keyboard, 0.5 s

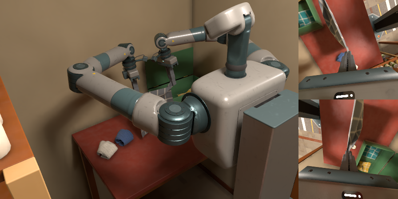R 88 685 1350, 22 98 1, -57 13 81, 2. L -110 685 1213, 14 99 -5, 31 -9 -95, 2. Base. Camera 980, -4 50 86, 100 7 0

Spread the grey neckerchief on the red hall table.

R> a12 r3 w21 L> a12 r3 w22 z3
